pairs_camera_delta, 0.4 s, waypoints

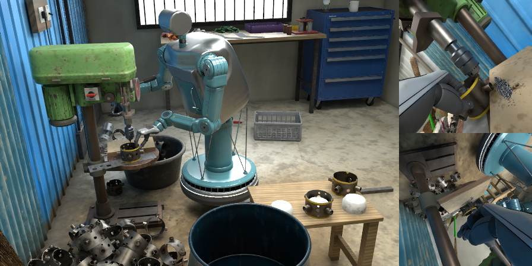R -519 -107 2223, -53 40 -75, 77 60 -22, 0, tips 14 55 119, 21 43 123, 4 50 126. L -326 75 2053, -36 93 10, 71 20 68, 1, tips 15 -40 124, 21 -55 125, 4 -57 125. Base. Camera 897, -4 -92 -38

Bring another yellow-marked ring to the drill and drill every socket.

R: position x=-7 y=-6 z=+2 rotation rx=+0.7 ry=-1.2 rz=+0.3 thumb thumb_x=+6 thumb_y=+24 thumb_z=-16 index index_x=-4 index_y=-21 index_z=-13 middle middle_x=+1 middle_y=-16 middle_z=-10 | L: position x=+0 y=-1 z=+0 rotation rx=-0.2 ry=-0.1 rz=+0.3 grip=-1 thumb thumb_x=+1 thumb_y=-10 thumb_z=-3 index index_x=+0 index_y=+7 index_z=-3 middle middle_x=-1 middle_y=+4 middle_z=-2
